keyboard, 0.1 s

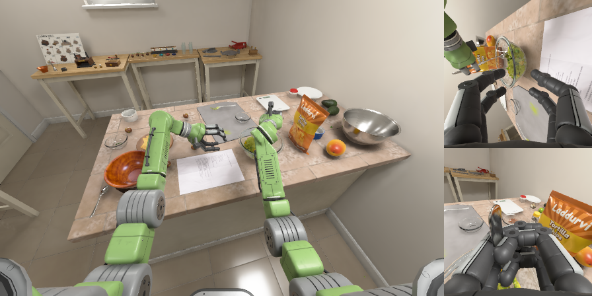R 244 438 656, 40 25 88, 91 -22 -35, 0, tips 20 26 116, 18 -12 78, -18 -13 81, -18 20 114. L -10 498 543, 83 53 18, -52 85 -11, 42, tips 19 29 147, 18 -29 147, -18 -29 147, -18 29 147. Base. Head 0 45. Camera 647, 0 70 71, 100 0 0

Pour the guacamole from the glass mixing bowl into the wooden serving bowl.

R> a5 r7 w8 i1 e3 L> x1
